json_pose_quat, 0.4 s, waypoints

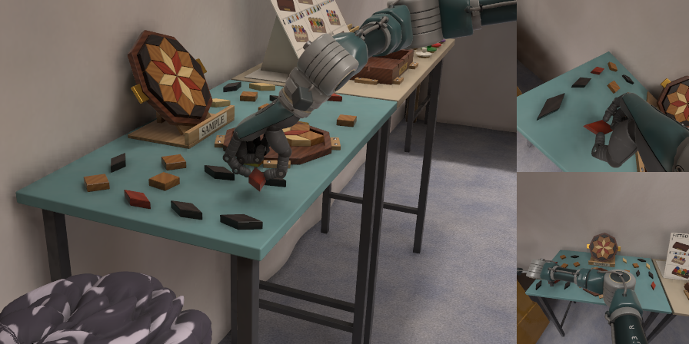R 562 210 35, 0 0 -100, 99 16 0, 11, tips 18 27 107, 18 64 108, 7 43 69, -10 40 61, -21 40 55. Base. Camera 158 1147 479, 36 -85 -39, -92 -40 1
{"arm": {"position": [0.562, 0.210, 0.035], "rotation": [0.001, 0.647, 0.762, 0.000], "gripper": 0.011, "thumb": [0.018, 0.027, 0.107], "index": [0.018, 0.064, 0.108], "middle": [0.007, 0.043, 0.069], "ring": [-0.010, 0.040, 0.061], "little": [-0.021, 0.040, 0.055]}, "base": [0.000, 0.000, 0.000]}

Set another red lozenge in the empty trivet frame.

{"arm": {"position": [0.579, 0.124, 0.046], "rotation": [-0.004, 0.617, 0.787, 0.001], "gripper": 0.000, "thumb": [0.017, 0.034, 0.105], "index": [0.019, 0.056, 0.105], "middle": [0.007, 0.043, 0.064], "ring": [-0.010, 0.041, 0.058], "little": [-0.021, 0.041, 0.052]}}
